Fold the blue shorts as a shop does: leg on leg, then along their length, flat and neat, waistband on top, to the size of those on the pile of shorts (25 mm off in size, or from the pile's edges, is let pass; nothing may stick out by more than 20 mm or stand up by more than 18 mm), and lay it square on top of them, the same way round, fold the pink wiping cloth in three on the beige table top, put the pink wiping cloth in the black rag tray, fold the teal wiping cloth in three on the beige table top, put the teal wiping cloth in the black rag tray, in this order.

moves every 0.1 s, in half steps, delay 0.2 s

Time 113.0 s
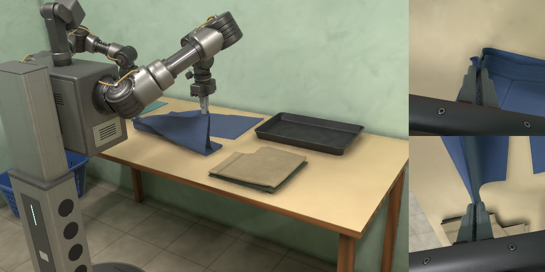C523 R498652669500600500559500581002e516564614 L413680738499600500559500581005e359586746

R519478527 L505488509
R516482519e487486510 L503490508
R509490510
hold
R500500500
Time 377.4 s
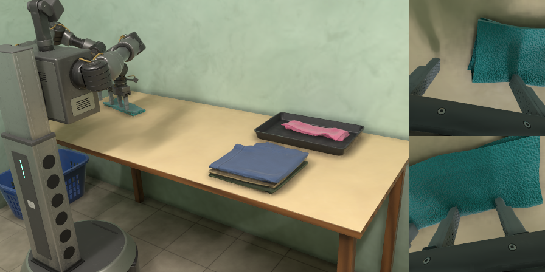C523 R385695812500600501564501423055e415601763 L355695842500600499569500427107e303594837

hold
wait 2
R500502500
R500504500 L500504500
R501508498 L500510500
R500510500 L500514500
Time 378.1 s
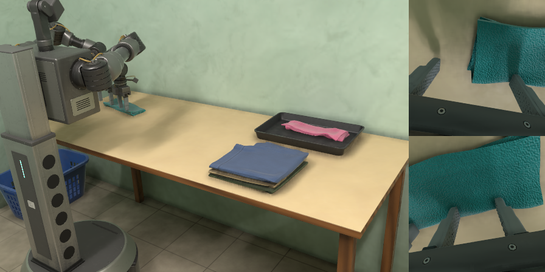C523 R385695812500600501564501423055e415601763 L355695842500600500569500427107e303594837

R500510500 L500514500
R500510500 L499512502
R500510500500500500503 L497510503502500501500
R500510500500500500503 L497508501
L497508501
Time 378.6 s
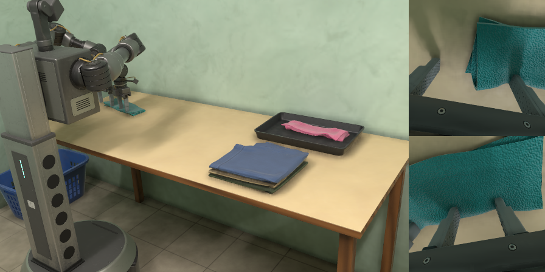C523 R385696812500600501564501423057e415602763 L355697842501600499569499427107e303596838

R499510497500500500497 L497510501
R498512499 L497510501
L497510501
R500510500 L497512501
hold
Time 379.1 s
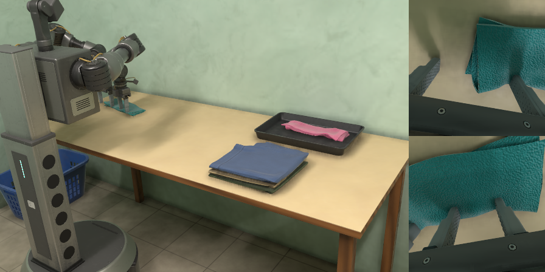C523 R385697812501600501563500423055e415603763 L355698842501600499569498427107e302596838

R501510498
R501512498497500501503 L497512503
hold
R498512499 L497514501
hold
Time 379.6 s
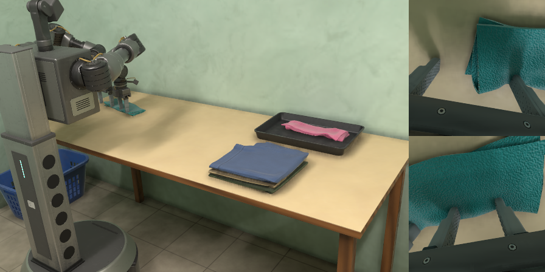C523 R385697812500600501563501423056e415603763 L355698842502600499569498427107e302597838

hold
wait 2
R500500500 L497500503
R500486500 L497486503503500508496
R500472500 L497472501
R499462497 L500462500504500506492
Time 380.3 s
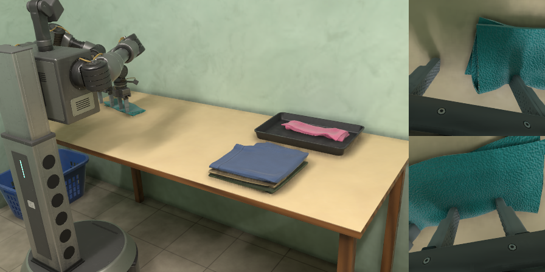C523 R385696812500600501563500423057e415602763 L355697842502600499569498427107e302596838

R499456497499498502497 L501456498
R501458498 L501456498503500503493
R507460499500498500500 L504460502
R512462496 L509460504499500502492
R523460492500496500500 L513460505500500500500
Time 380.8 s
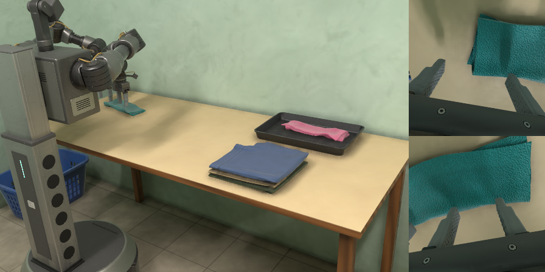C523 R386687812499600500564500423055e416596762 L355688842498600501569502427092e303589836

R531460489 L517458507500500500489
R541460484500496500500 L520460508
R546462482498496499503 L526460511500500500490
R551464482498494499500 L527462513
R548468483 L525466512500500500494
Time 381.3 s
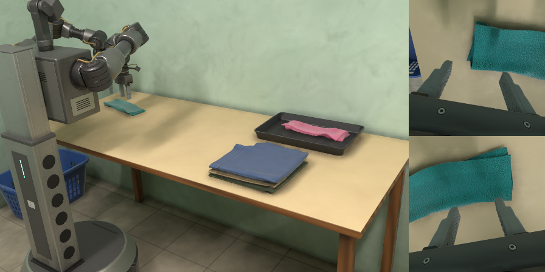C523 R393677809500600500566500425055e424588758 L359678844498600501569502427067e306583834

R541474484500496500500 L521472511
R531480489 L516480509
R516490493500498500500 L509490504
hold
R500500500
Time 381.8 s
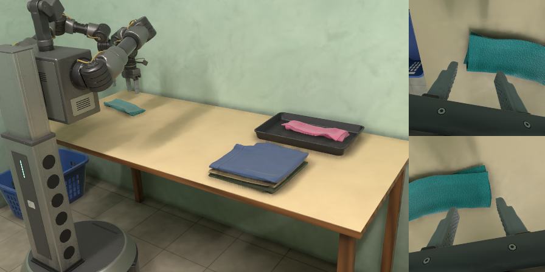C523 R403670806500600500569500427058e431583754 L365670847498600501569502428057e310580832

hold
hold
R492502503500500500496 L497498501
R481506509500500500490 L493498506
R470510516 L490500509
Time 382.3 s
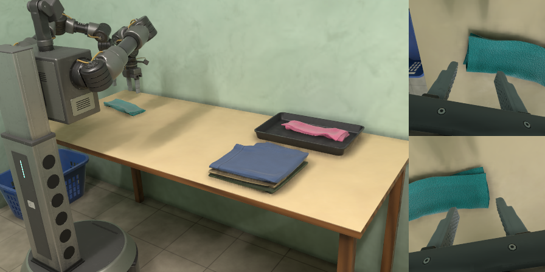C523 R403670806500600500569500427058e431583754 L365670847498600501569502428057e310580832

R464514520500502500494 L487500512
R460518523 L487500512499500497500e487494501
R460520525500502500495 L486498514
R460522523500502500500 L484498513
R461524521500502500497 L486500514
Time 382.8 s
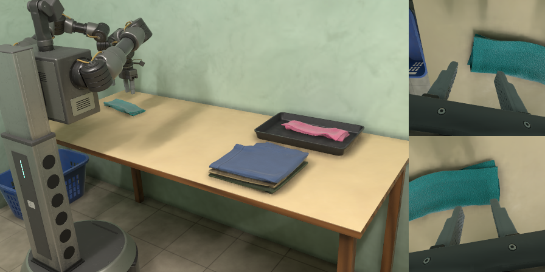C523 R395673810500600500568500427037e421587759 L362670849499600500569501428057e307579832

R465528518 L487500512
R469530518 L487500512
R472530515 L487500512501500498500
R476532512 L487500512
R478532511 L487500510
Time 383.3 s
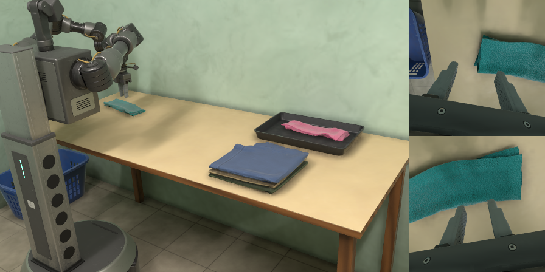C523 R386680815500600499567500426034e411593763 L358670852499600500569501428057e304579833

R478536511 L489498511
R483536510 L490500509
R485534509502502501500e484538507 L491500507
R485528511504502500500e494562508 L491500507
R490528503502500501500e498582506 L495498507
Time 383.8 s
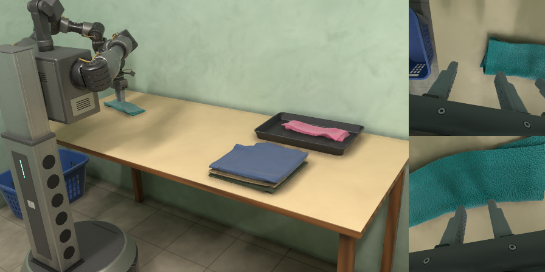C523 R381689818500600499567500426034e405601765 L355670855500600501569500428057e301579834

R498526495e499572502 L496500505
R503522493e502546501 L497500503
hold
hold
hold
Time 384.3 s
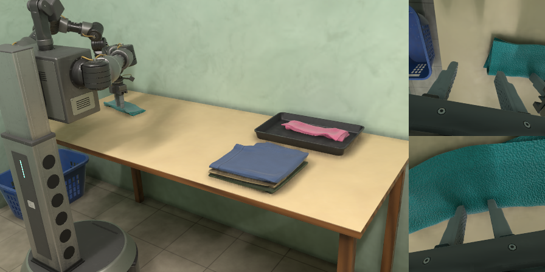C523 R379695818499600500567501426034e405615765 L354670857500600501569500427057e300579834

R500500500
hold
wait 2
R501506498
R501512498
R501516498
